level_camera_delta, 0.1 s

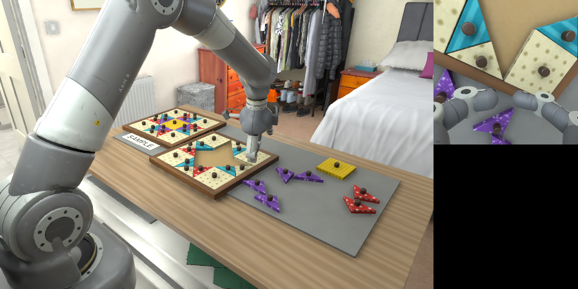R 120 462 866, 4 99 15, 29 -16 94, 16, tips 0 -21 158, 30 124 157, 0 19 160, -30 124 157. Base. Camera 533, 0 44 90, 100 1 0

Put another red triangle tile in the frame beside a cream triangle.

R553500475500525499499t500500500i500500500m500500500r500500501 B500500500
